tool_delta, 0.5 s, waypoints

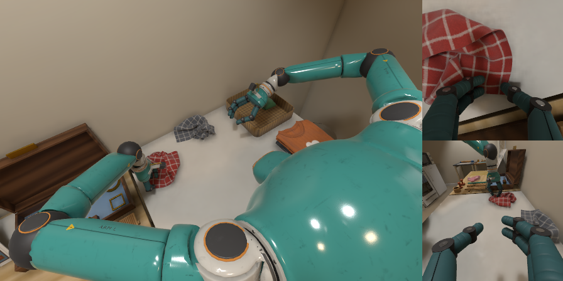R 55 583 561, -77 41 -49, -53 1 85, 31, tips 0 -25 145, 12 23 147, -12 23 147. L -294 726 366, -1 100 8, 10 8 -99, 27, tips 0 22 145, 12 -21 147, -12 -22 147. Base. Camera 1545, -6 79 61, 100 8 0

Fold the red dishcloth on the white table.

R500501500500500500501t500500500i500500500m500500500 L500502505500500500482t500492501i500511500m500511500 B500500500
